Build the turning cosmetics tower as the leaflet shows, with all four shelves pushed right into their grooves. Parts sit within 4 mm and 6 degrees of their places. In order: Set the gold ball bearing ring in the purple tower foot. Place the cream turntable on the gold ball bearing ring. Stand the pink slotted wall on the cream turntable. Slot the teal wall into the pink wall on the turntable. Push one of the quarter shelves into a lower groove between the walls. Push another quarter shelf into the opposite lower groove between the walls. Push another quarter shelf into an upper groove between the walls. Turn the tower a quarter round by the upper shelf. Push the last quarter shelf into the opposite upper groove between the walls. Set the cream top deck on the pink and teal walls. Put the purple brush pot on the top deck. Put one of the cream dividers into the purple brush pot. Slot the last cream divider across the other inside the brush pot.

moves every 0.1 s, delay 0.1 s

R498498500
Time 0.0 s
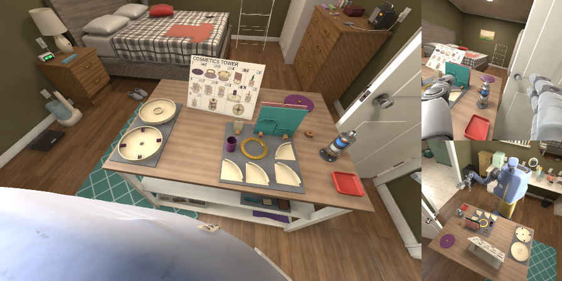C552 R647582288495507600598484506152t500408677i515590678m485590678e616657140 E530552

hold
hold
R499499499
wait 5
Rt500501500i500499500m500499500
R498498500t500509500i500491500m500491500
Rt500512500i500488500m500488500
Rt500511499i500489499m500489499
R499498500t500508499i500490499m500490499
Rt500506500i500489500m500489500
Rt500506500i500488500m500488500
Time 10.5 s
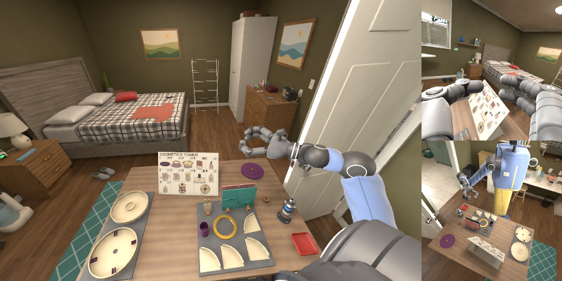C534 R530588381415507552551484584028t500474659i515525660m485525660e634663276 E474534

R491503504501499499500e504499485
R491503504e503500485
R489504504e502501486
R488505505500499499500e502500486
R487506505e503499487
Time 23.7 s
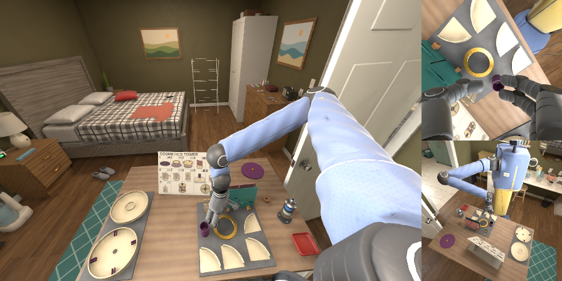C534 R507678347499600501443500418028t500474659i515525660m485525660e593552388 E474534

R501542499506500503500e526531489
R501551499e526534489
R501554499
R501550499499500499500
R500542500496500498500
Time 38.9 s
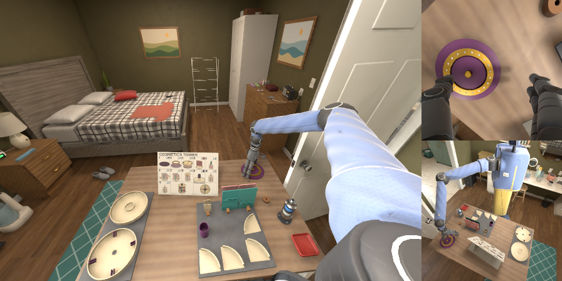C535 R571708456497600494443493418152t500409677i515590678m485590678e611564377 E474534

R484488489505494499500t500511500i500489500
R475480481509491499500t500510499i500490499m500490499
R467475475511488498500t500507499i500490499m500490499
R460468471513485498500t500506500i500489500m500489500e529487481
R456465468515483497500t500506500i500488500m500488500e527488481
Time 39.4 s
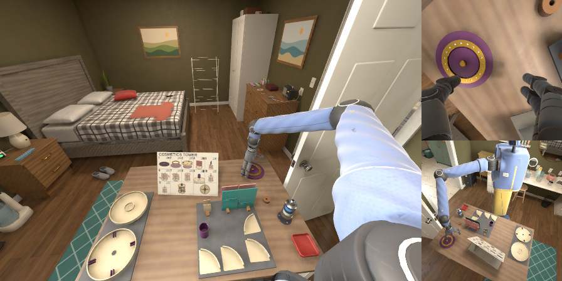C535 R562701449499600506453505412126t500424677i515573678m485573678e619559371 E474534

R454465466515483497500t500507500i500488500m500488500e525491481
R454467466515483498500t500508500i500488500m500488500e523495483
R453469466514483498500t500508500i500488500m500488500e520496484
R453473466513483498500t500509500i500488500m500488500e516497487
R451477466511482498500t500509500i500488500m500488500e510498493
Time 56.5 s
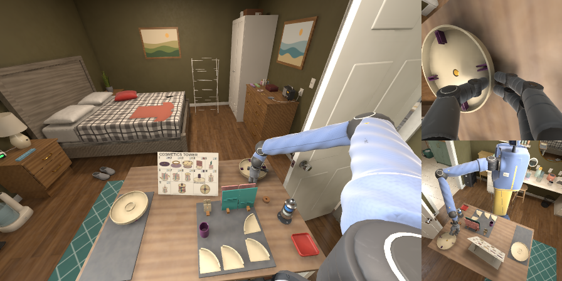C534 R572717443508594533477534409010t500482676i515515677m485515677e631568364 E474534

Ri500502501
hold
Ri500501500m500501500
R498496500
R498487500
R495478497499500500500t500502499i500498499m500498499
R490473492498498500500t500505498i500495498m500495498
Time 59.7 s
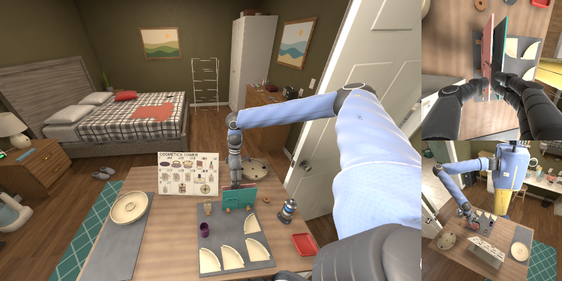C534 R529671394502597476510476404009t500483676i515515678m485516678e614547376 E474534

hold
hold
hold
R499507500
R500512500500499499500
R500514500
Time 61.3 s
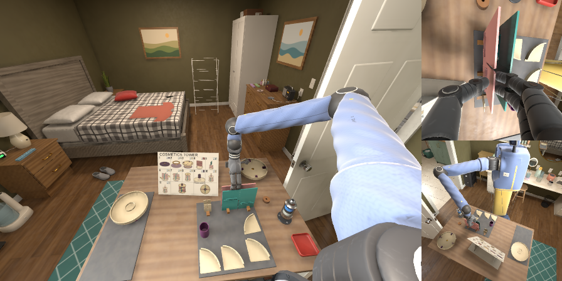C534 R530679395503597476511476404009t500483676i515515678m485516678e612550377 E474534

Rt500505500i500495500m500495500
Rt500505500i500495500m500495500
Rt500504498i500496498m500496498
Rt500514492i500488494m500488494
Rt500524486i500481490m500481490
Rt500526485i500480490m500480490
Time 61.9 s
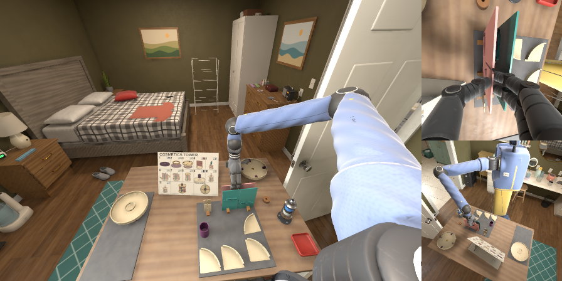C534 R530679395503597476511476404000t500488676i515510678m485510678e612550377 E474534

Ri500480490m500480490
hold
hold
R498499500
hold
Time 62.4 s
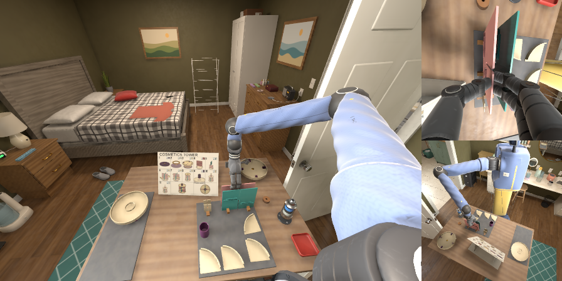C535 R530679395503597476511476404000t500489675i515509677m485509677e612550377 E474534

R498500500
hold
hold
R498499500503500500500
R498496500505500500500
R498495499506500501500
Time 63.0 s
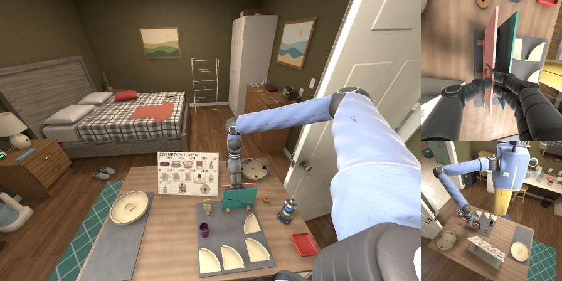C534 R530678394503597477511477403000t500489675i515509677m485509677e613550376 E474534

R498495499506500501500
R498495499506500500500
R498494499506500500500
R498495499507500500500
R498495500506500500500
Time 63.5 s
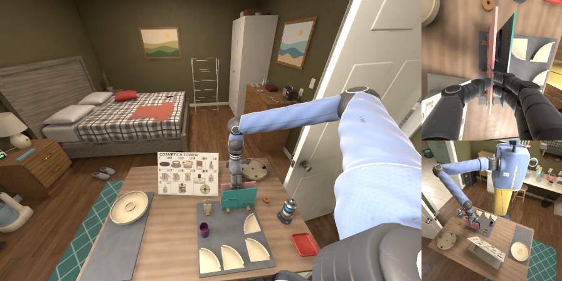C534 R529675394501599488511488401000t500489675i515509677m485509677e618549374 E474534

R498492500505500500500e522497485
R498488502504500500500
R497482510
R497478519
R498474528500499500500
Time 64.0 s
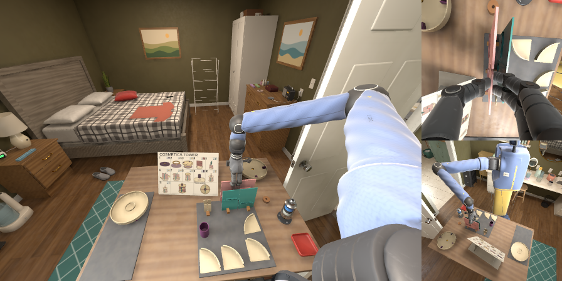C534 R529669396500600497511497401000t500489675i515509677m485509677e621546372 E474534

R501474533500495500500
R513480538501486499500e515493488
R525488540501476499500e522496484
R535494541502469499500e527502481
R539497541502466499500e527504481
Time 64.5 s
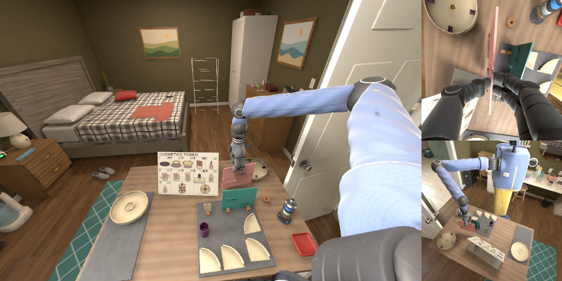C534 R537657415501600498536497407000t500489675i515509677m485509677e623540369 E474534

R541499542502465499500e525505482
R540499542502465498500e522504484
R540499541503465498500e518501486
R539499541503465498500
R541499542503464498500
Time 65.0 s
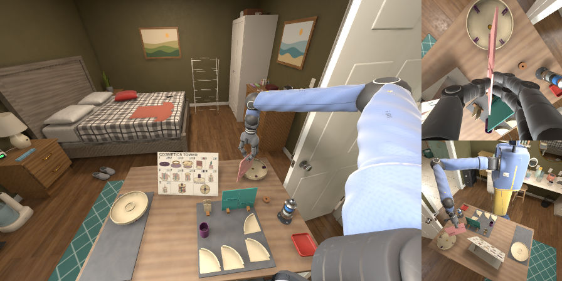C535 R556657434502600501580499440000t500489675i515509677m485509677e627540366 E474534

R541499542503464497500
R538499539503467497500
R533500535502470497500e504501497
R523507525502479498500e502503499
R512517515502487498500
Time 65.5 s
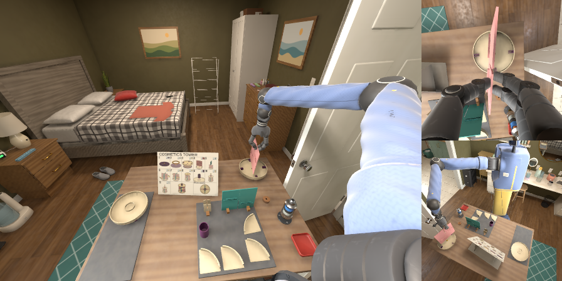C535 R576656455502600505600498497000t500489675i515509677m485509677e627539364 E474534

R504522506
R500521502501498499500
R498514499
R497506499
hold
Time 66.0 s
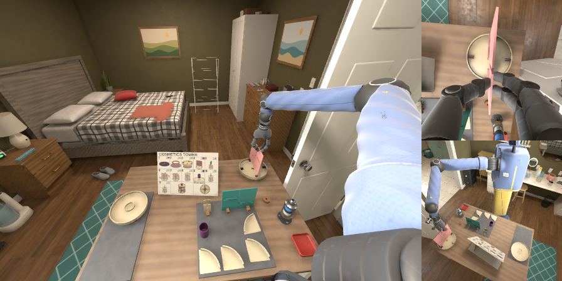C535 R581665458504600506599496510000t500489675i515509677m485509677e626541365 E474534

hold
hold
Rm500482492
hold
hold
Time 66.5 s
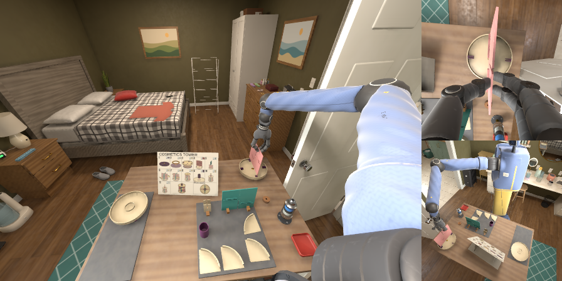C535 R580664458503600507599496509000t500489675i515509677m485509677e626541366 E474534

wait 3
R497501500
R497501500
hold
hold
R498502500
R497504501501501500500
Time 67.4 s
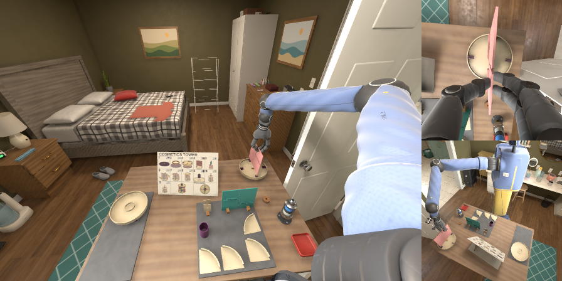C535 R580665458503600507599496509000t500489675i515509677m485509677e626541365 E474534

R496506501501501499500
R496506501501501498500
R496507502501502498500
R496507502501501498500
R497506501e504512499
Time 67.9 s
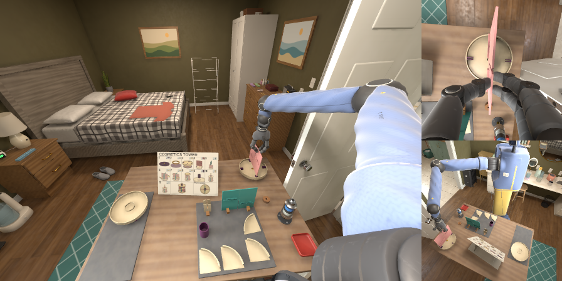C535 R580667459506600508600494507000t500489675i515509677m485509677e625542367 E474534

R497506500e505514498
R499507499500501500500e506514497
R498506499e506512497
R498504499
R498505499
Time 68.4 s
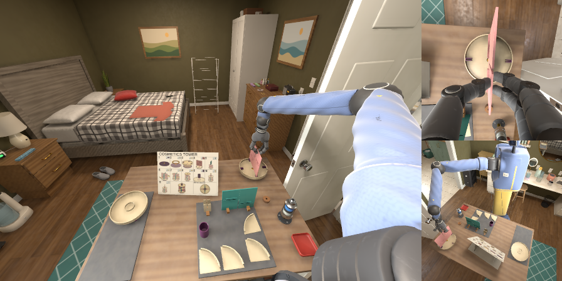C535 R579670459507599508600493507000t500489675i515509677m485509677e625545367 E474534

R499500500
hold
hold
hold
hold
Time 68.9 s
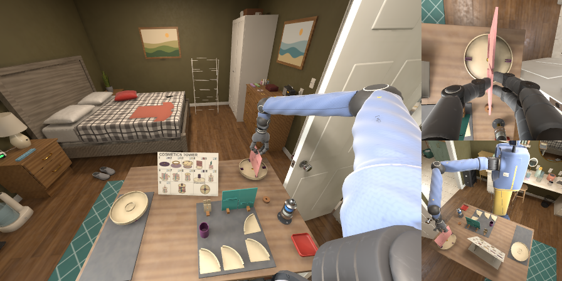C535 R580670459507599508600493507000t500489675i515509677m485509677e625545367 E474534

hold
R497500500
R497496500
R498492500
R498490500
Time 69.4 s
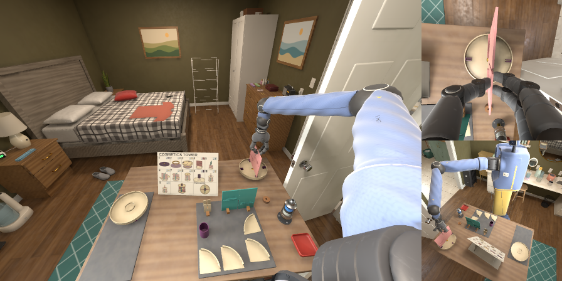C535 R580670459507599508600493507000t500489675i515509677m485509677e625545367 E474534

R498492500
R498495500
R498499500
hold
hold
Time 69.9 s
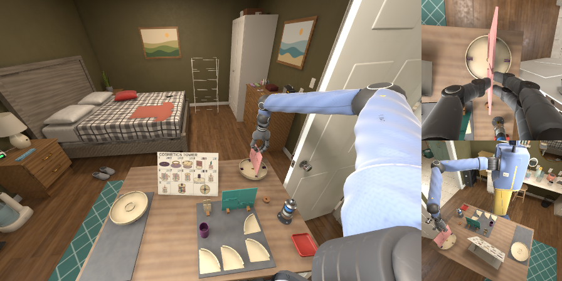C535 R580666459506599508600493507000t500489675i515509677m485509677e626544366 E474534

hold
hold
hold
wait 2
R497501500
R497504501500500499500
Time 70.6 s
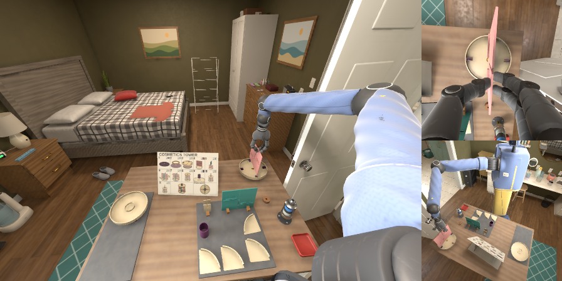C535 R580666459507599508600493507000t500489675i515509677m485509677e626544366 E474534

R497506501
R497507501500500499500
R498506501
R498506501
R498506500
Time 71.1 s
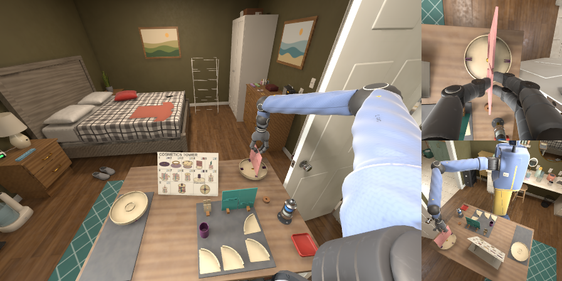C535 R580669459508599508599492507000t500489675i515509677m485509677e625545367 E474534

R497506500
R497505499
R497504498
R498504498
R498503501499500499500
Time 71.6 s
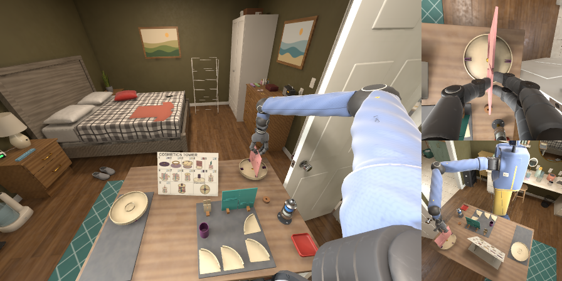C535 R579671459508599508599492507000t500489675i515509677m485509677e625546367 E474534

R498503503498500499500
R496503505497500500500
R498504505497501500500
R498503506497500500500
R498504504498500500500
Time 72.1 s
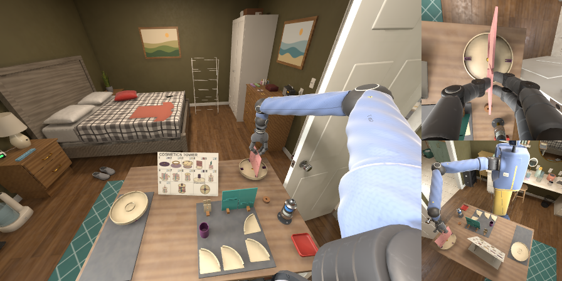C535 R579672460508600505599491507000t500489675i515509677m485509677e621546370 E474534

R498505502
R499506501
R498505500
R497504500
R497503500
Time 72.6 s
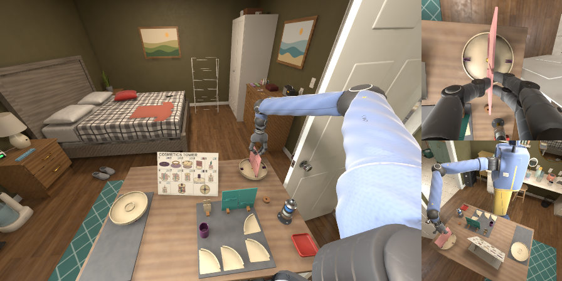C535 R579675461508600503599492507000t500489675i515509677m485509677e618547371 E474534

hold
hold
R498503500499500500500t500513494i500489496m500491497
Rt500501500i500499500m500499500
Rt500499500i500501500m500501500
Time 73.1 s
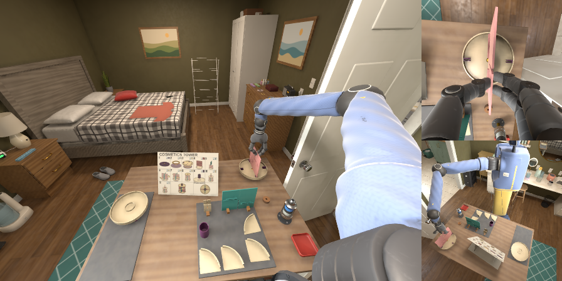C535 R579675462508600503599492507000t500489675i515509677m485509677e618547372 E474534

Rt500498500i500503500m500503500
Rt500497499i500504499m500503499
Rt500493500i500508500m500507500
hold
Rt500496501m500505501
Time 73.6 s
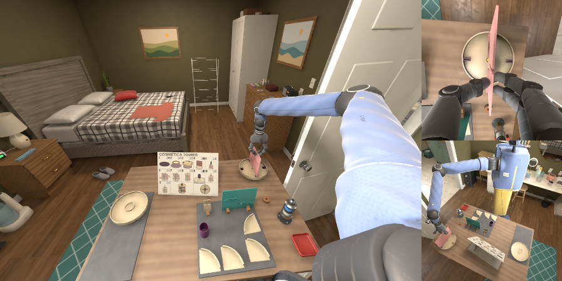C535 R580675462508600502599492507008t500484676i515514677m485514677e618547372 E474534

hold
hold
R498501500t500499500m500501500
hold
hold
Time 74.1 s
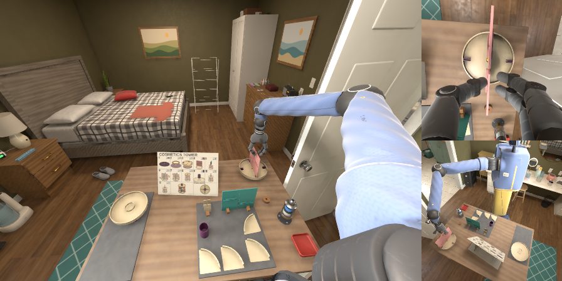C535 R579675462508600502599492507017t500479676i515519678m485519678e618547372 E474534

hold
R498491500
R496480497501502500500t500496500i500504500m500504500
R487477484507509501500e529495479
R477482468514517502500e545504467
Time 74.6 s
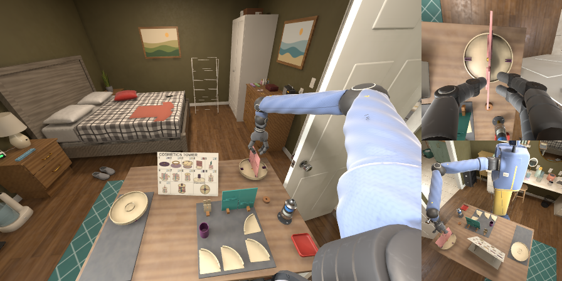C535 R579670460508600504600492505021t500477676i515521678m485521678e619546370 E474534

R468486454518523504500m500502500e552514460
R463489448518526505500
R460494447515527505500
R458498449511528506500
R459501451505528507500
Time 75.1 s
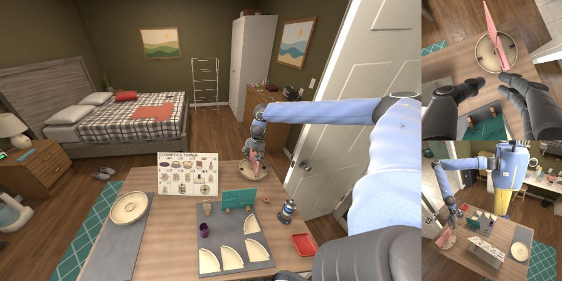C534 R560663435509594532590506456026t500475676i515523678m485524678e637549359 E474534

R460504451502529508500e500502500
R462506452499529507500e493499506
R463507453498528505500e484498513
R463509454496527502500e474498520
R464510456495526498500e463496526
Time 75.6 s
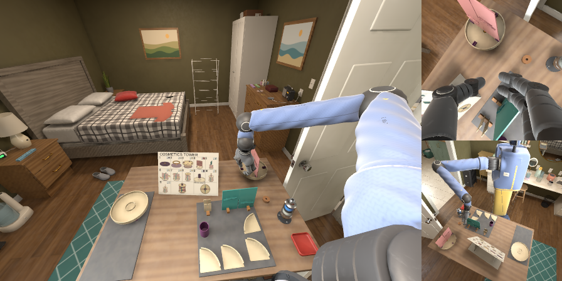C534 R544664412513595529560516421026t500475676i515523678m485524678e628547367 E474534

R464511457494526496500e456495528
R467511461493525494500e452489526
R470512464492523493500e453486522
R476511471492519493500e460486516
R482508480494514495500e475486508
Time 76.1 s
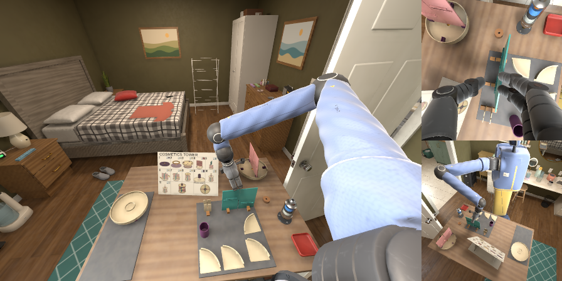C535 R529669389530595511521504402026t500475676i515523678m485524678e596540384 E474534

R490505489496508497500e493491501
R496504496e510499496
hold
hold
hold
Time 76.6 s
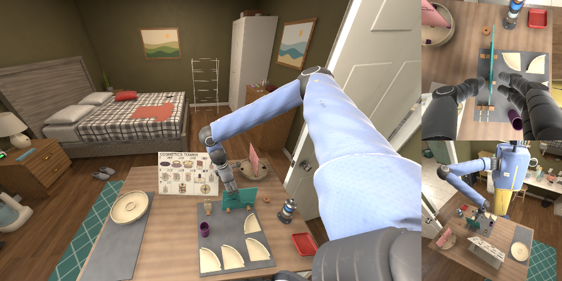C534 R527670386534594504512500401026t500475676i515523678m485524678e584536389 E474534

hold
hold
hold
hold
hold
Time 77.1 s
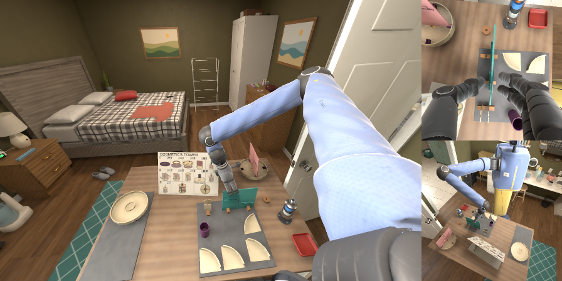C534 R527671385534594503512499401026t500475676i515523678m485524678e583536388 E474534

hold
hold
R499501501
hold
hold
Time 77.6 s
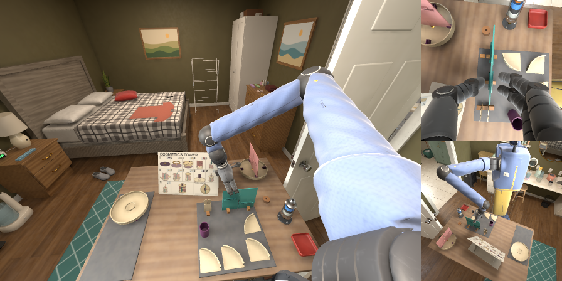C534 R527670385534594504512500401026t500475676i515523678m485524678e584536389 E474534

hold
R499509501e514498495
R500516502e509495496
R500519502e509500497
R500519501500501500500
R500518500
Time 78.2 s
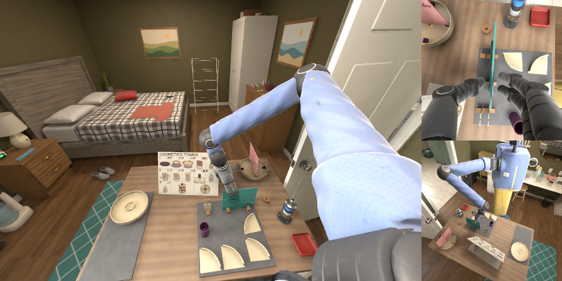C534 R527675386534594504512499401026t500475676i515523678m485524678e580534389 E474534

R499515500500500500500
R498508501
hold
R498501500
Rt500505500i500496500m500496500
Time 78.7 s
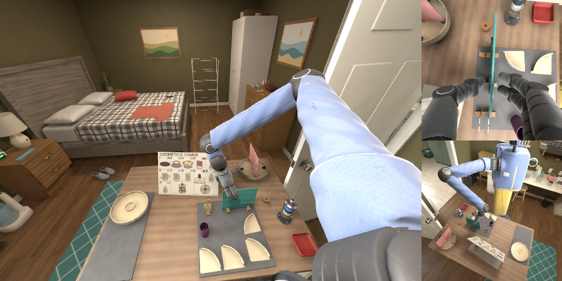C534 R528681386534594503511499401026t500475676i515523678m485524678e579538390 E474534

hold
Ri500496500m500496500
Rt500504500i500496500m500496500
Rt500504500i500496500m500496500
Rt500504500i500496500m500496500
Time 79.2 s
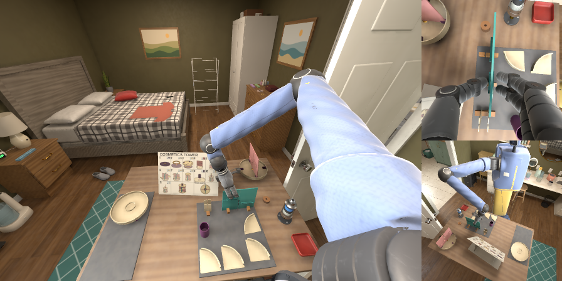C534 R528681386534594503511500401016t500480676i515518678m485519678e579538390 E474534

Rt500504500i500496500m500495500
Rt500504500i500496500m500495500
Rt500504500i500495500m500495500
Rt500504500i500495500m500495500
Rt500502500i500495500m500495500
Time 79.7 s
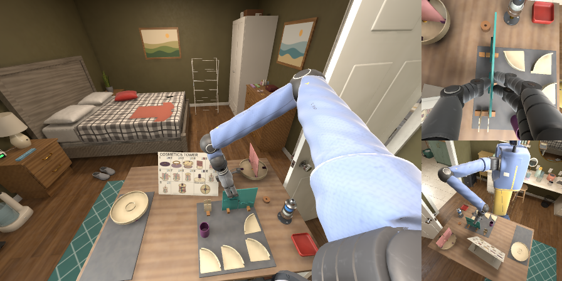C534 R528681386534594503511499401003t500487676i515512678m485512678e579538390 E474534

Rt500505498i500497499m500497499
Rt500515493i500489495m500489495
Rt500525486i500482490m500482490
Rt500527484i500480489m500480489
Rt500527485i500479490m500479490
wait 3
R498501501
R498501502
hold
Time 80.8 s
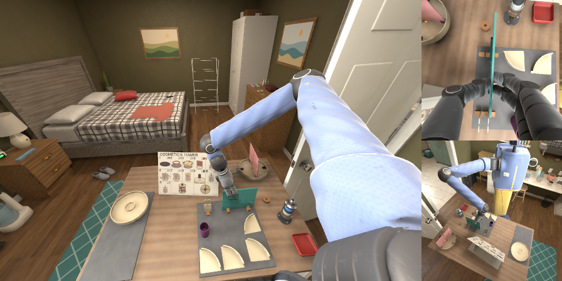C534 R527681386534594503511499401000t500489676i515509677m485510677e579538390 E474534

hold
hold
R498493501
R498486501
R498480501
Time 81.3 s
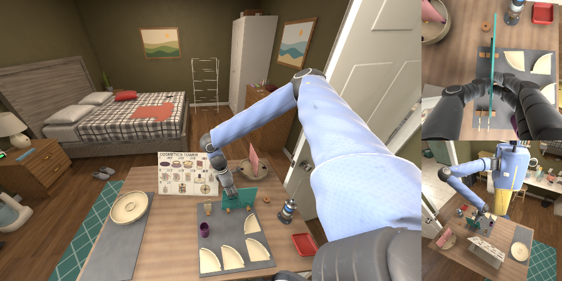C534 R527679386534594503511499401000t500489676i515509678m485510677e579538390 E474534

R499478503
R503473511e531484487
R508469520499501499500e535482485
R514463532e540482482
R519460542e542483480
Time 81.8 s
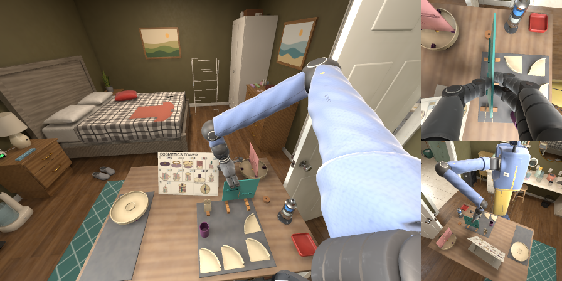C534 R530665391534594503511499401000t500490676i515510678m485509677e585529386 E474534

R522458546500501499500e543481478
R522457547e535478479
R521456547500501499500e526473480
R520456548e522471480
R521458548501501499500e518475482
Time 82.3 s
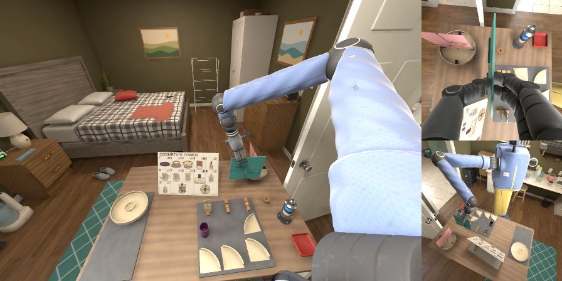C534 R542642415533594501509498400000t500490676i515510678m485509677e596516378 E474534

R523461549e514480485
R525465553501501498500e510486490
R526472555e505493495
R527480558501501499500e503501499
R528486560e499506503
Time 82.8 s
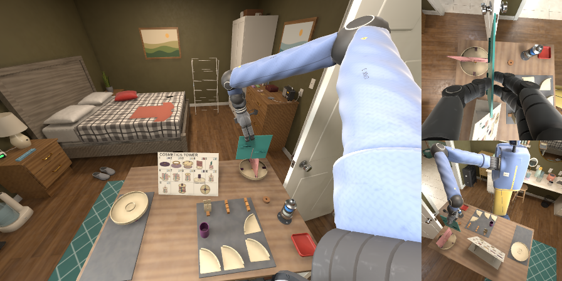C534 R555624442534594500507498400000t500490676i515510678m485509677e595504374 E474534

R527490558e495509506
R525493553501500498500e492511508
R518498540502501498500e495513508
R511503526e500513506
R505511512e505515504
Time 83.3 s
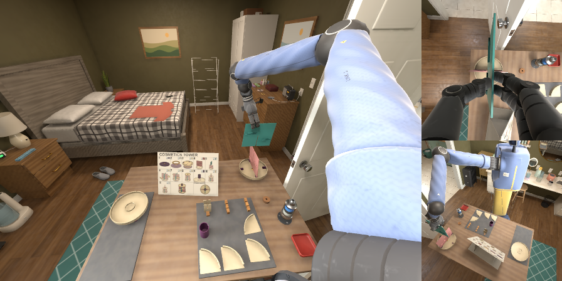C535 R568620467534594500505498400000t500490676i515510678m485509678e585506377 E474534

R500515502
R497511498
hold
Rt500525486i500478489
hold
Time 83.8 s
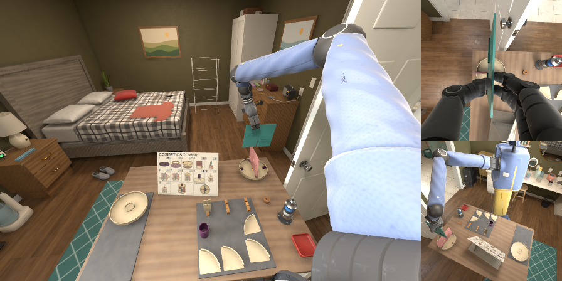C535 R569623468535594501505499400000t500490676i515510678m485509677e586507378 E474534

hold
R498503502
hold
hold
hold
